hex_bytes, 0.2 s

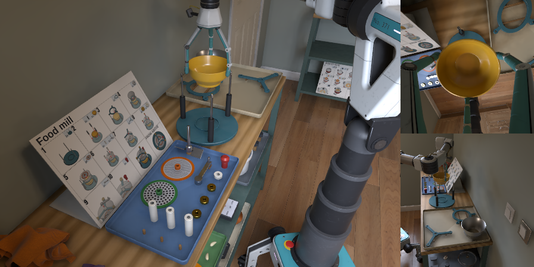R 31 455 978, 0 100 0, 92 0 39, 146, tips 0 -80 200, 69 40 200, -69 40 200. Base. Camera 717, 0 61 79, 100 -1 0

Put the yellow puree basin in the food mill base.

7F87F39358008008003F6800800800800800800800800800800800800
